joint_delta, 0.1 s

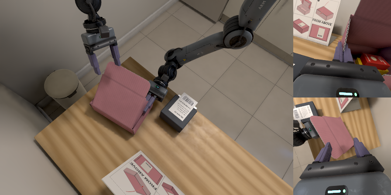R joints 43 56 -68 131 -53 -39 -110, 394 -115 1050, 40 39 -83, 88 -43 22, 70. L joints 4 6 -77 55 72 8 -139, 422 43 874, 100 -9 0, -9 -100 2, 6. Torso joints 583. Base. Camera 658 149 1595, -37 -15 -92, -44 90 3

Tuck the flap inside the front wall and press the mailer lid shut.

R570386484421357546552500 L500499501498501501501494 B500500500
